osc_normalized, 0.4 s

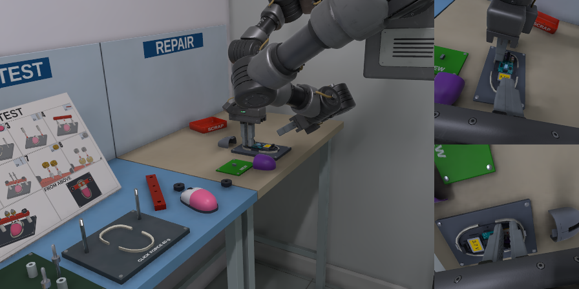R 511 -102 34, 1 0 -100, 99 -12 1, 11. L 399 -110 78, 83 -10 -55, -12 -99 0, 0. Base. Camera 5 1054 474, 45 -83 -33, -89 -46 -5

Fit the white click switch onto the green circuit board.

[0.001, 0.001, -0.034, -0.001, 0.007, 0.001, 0.99, 0.000, 0.000, 0.000, 0.000, 0.000, 0.000, 0.99, 0.000, 0.000, 0.000]
